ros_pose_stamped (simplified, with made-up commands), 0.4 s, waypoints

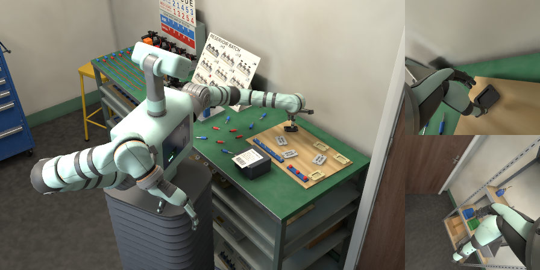R 356 -432 504, 0 0 -100, 100 0 0, 81, tips 13 -10 103, 18 89 104, 3 90 105. L 310 660 54, 0 0 -100, 44 -90 0, 50, tips 13 -8 105, 20 -70 105, 6 -71 105. Base. Camera 768 -1016 1284, -39 69 -60, 88 46 -4
right_pose: {position: {x: 0.3560, y: -0.4323, z: 0.5037}, orientation: {x: -0.706, y: -0.708, z: -0.001, w: 0.001}}
right_gripper: {position: 0.0806}
right_thumb: {thumb_x: 0.0126, thumb_y: -0.0104, thumb_z: 0.1033}
right_index: {index_x: 0.0178, index_y: 0.0890, index_z: 0.1043}
right_middle: {middle_x: 0.0034, middle_y: 0.0896, middle_z: 0.1053}
left_pose: {position: {x: 0.3105, y: 0.6599, z: 0.0544}, orientation: {x: -0.974, y: -0.227, z: 0.000, w: 0.002}}
left_gripper: {position: 0.0498}
left_thumb: {thumb_x: 0.0125, thumb_y: -0.0082, thumb_z: 0.1048}
left_index: {index_x: 0.0202, index_y: -0.0704, index_z: 0.1055}
left_middle: {middle_x: 0.0057, middle_y: -0.0707, middle_z: 0.1051}
base: {forward: 0.0000, left: 0.0000, turn_left: 0.000}

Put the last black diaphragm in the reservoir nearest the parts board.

right_pose: {position: {x: 0.3558, y: -0.4323, z: 0.5040}, orientation: {x: -0.706, y: -0.708, z: -0.001, w: 0.001}}
left_pose: {position: {x: 0.3112, y: 0.6601, z: 0.0205}, orientation: {x: -0.973, y: -0.231, z: -0.002, w: -0.003}}
left_gripper: {position: 0.0496}
left_thumb: {thumb_x: 0.0125, thumb_y: -0.0082, thumb_z: 0.1049}
left_index: {index_x: 0.0202, index_y: -0.0702, index_z: 0.1055}
